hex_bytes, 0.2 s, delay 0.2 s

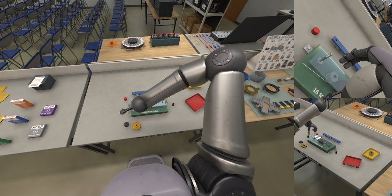R -54 525 308, 0 100 0, -13 0 99, 64, tips 12 1 105, 20 77 106, 6 77 106, -8 34 55. Base. Head -8 55. Camera 1450, 0 82 57, 100 0 0

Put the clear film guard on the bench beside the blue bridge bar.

71C89994680080080034A800800800800800800800800800800800800800800800800800
